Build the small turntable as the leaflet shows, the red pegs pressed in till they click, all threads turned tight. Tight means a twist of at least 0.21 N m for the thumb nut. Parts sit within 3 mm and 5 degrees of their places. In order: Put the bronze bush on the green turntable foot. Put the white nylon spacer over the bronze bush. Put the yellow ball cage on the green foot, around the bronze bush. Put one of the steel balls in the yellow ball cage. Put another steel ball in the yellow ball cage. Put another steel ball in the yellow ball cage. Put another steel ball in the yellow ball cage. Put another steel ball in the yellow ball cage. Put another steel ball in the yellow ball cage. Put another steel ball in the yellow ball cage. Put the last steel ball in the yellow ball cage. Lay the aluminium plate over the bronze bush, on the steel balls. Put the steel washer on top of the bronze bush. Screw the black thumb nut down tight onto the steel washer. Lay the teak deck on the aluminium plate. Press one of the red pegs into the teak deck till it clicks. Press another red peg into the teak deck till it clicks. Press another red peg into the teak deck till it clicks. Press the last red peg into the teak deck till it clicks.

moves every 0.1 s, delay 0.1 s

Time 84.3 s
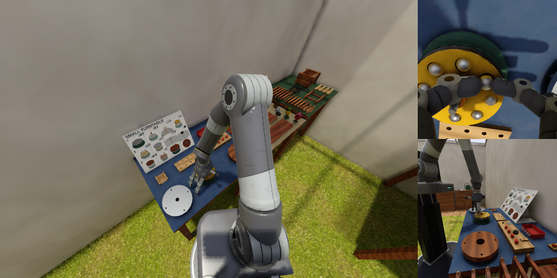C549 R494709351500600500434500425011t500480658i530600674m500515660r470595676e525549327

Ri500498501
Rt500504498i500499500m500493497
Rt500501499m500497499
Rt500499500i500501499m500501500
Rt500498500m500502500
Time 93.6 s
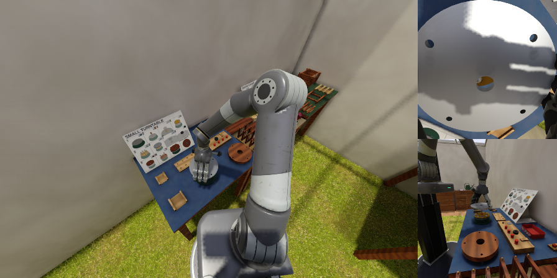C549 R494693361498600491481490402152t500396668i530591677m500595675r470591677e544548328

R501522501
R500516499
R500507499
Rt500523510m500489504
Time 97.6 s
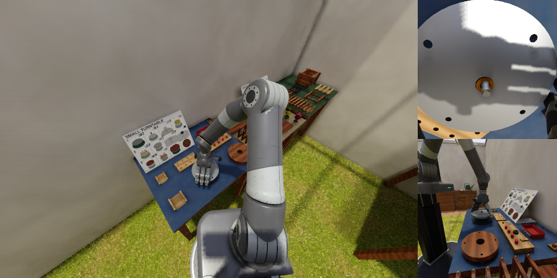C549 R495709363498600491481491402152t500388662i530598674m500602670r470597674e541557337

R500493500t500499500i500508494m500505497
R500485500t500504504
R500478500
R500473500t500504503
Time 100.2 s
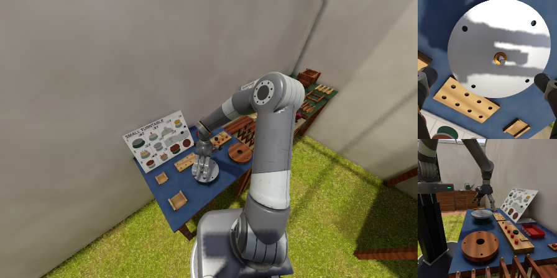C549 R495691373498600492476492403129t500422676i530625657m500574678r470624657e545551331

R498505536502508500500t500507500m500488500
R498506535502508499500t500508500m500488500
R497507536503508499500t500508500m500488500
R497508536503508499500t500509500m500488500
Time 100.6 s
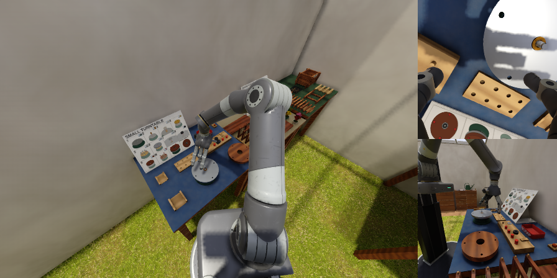C549 R494693389498600494464494407106t500429676i530625657m500559678r470624657e543558338

R498509535502508499500t500509500m500488495
R498511535502507500500t500510500m500488490
R498512535503507500500t500510500m500487483
R498513534502508499500t500510500m500490487
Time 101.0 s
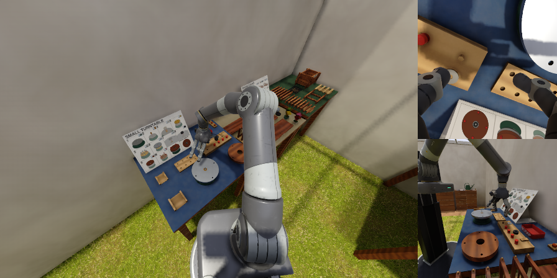C549 R493698405498600497453496412080t500439676i530625657m500543673r470624657e540567344

R498516532502508499500t500509500m500497493
R498519529502507499500t500511493m500498497
R499519521502505499500t500512489m500499499
R499516513t500512485
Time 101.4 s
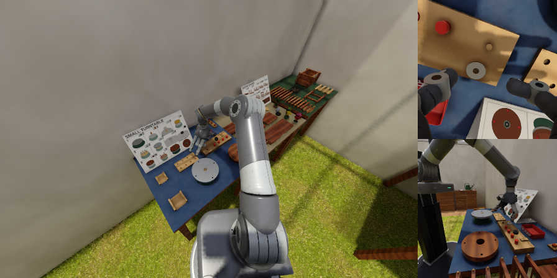C549 R492705419500600499443499418060t500450675i530625657m500534661r470624657e535579351

R499509506t500511488
Rt500508498i500498501m500492498r500498502
R501500500t500496503i500500499m500499500r500501500
Rt500498499i500501499
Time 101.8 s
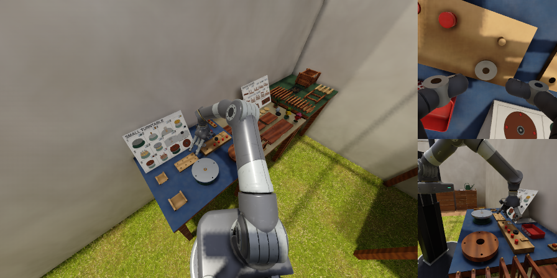C549 R492709423500600500441500419043t500465661i530624658m500531660r470624657e533584353

Rt500500495
Rt500503497i500500501m500498499
R500502500t500500499i500499501m500501500
R500507500t500502499i500498502m500495498r500499500
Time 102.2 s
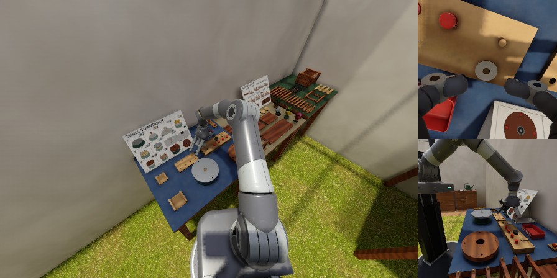C549 R492709423500600500441500419043t500464659i530625656m500531660r470624658e533584353

R500512500t500501499i500501499m500502501r500501499
R500515500r500502498
R500514500i500502498r500503497
R500511501r500504497
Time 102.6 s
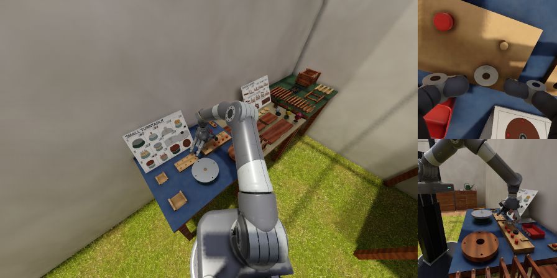C549 R492714423500600500441500419042t500465658i530623658m500530660r470622660e533587354

R499507500
Rr500503497
Ri500503497r500501499
hold
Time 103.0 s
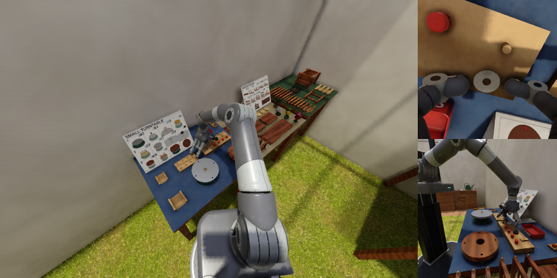C549 R492717423500600500441500419042t500466658i530622659m500531660r470625657e532589355

hold
R500500500t500506500i500502498m500495500
hold
Rt500506500
Rt500504500m500495500
Rt500503500m500495500
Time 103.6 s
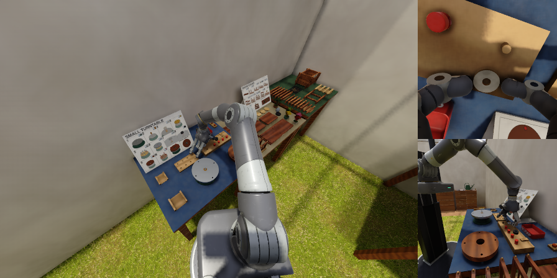C549 R492717423500600500441500419033t500470658i530622660m500527660r470625657e532589355

Rt500503500
Rt500503500m500495501
Rt500503500m500495501
Rt500499499m500499499
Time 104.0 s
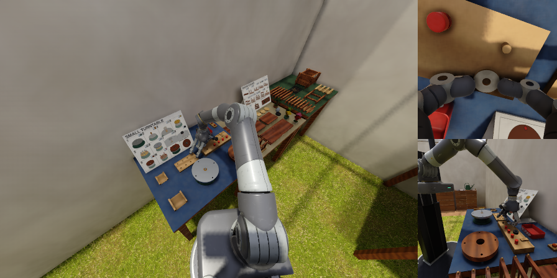C549 R492717423500600500441500419026t500473658i530621660m500522660r470625657e532589355

Rt500501498i500502498m500497497r500497502
Rt500503497i500497502m500495496r500493506
Ri500493506m500495498r500493506
Rt500504499i500492506m500494498r500492506
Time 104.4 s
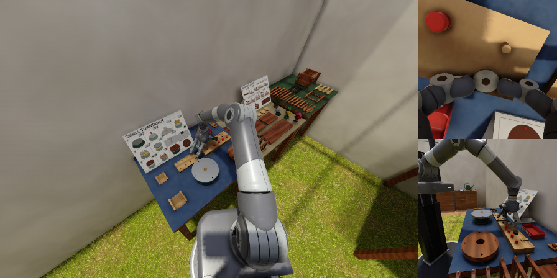C549 R492717423500600500441500419025t500473658i530619662m500522659r470622659e532589355

R500499500i500494504r500492506
R500497500r500492506
R500495500i500494504r500492505
R500493500i500493504r500492505
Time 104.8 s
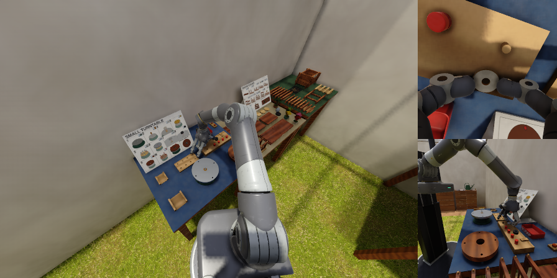C549 R492717423500600500441500419025t500473658i530610669m500521660r470612667e532589354

R500491499r500492505
R500491499i500496502r500492505
R500492500i500495502r500492504
R500495501
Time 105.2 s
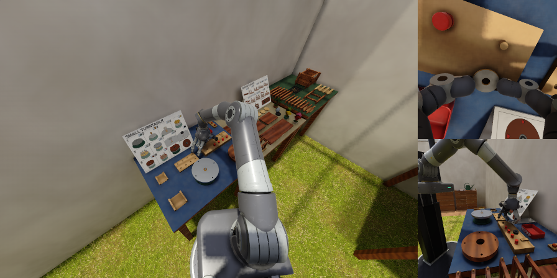C549 R492713423500600500441500419025t500473658i530603673m500521660r470603673e533586354

Ri500495502
Ri500495502r500497501
hold
R501499500
R501494499
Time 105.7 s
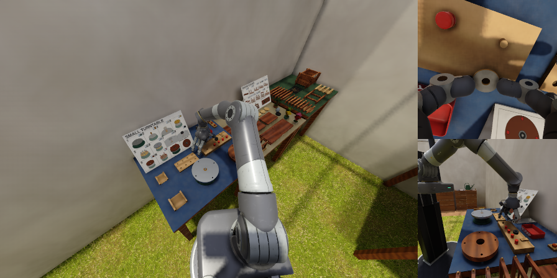C549 R492712423500600500441500419025t500473658i530596676m500521660r470596676e533586353

R500488498
R500483494
R501480487500499500500
R502480477500498500500
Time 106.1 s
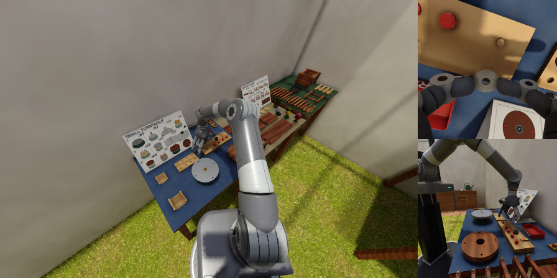C549 R492707422500600500441500419025t500473658i530595676m500521660r470595676e533582352

R502481468500497500500
R502484460500496500500
R503487455499496500500
R504490452499496500500
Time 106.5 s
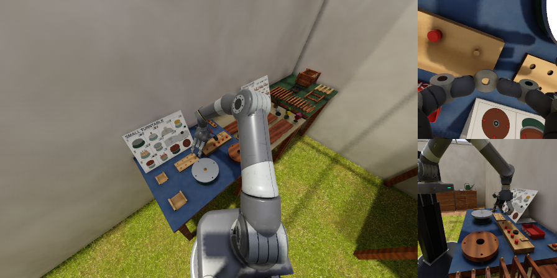C549 R493699406500600501446501416025t500473658i530595676m500521660r470595676e537564342

R503492450499496500500
R503494450499497500500
R503496450499497500500
R503499454499496500500
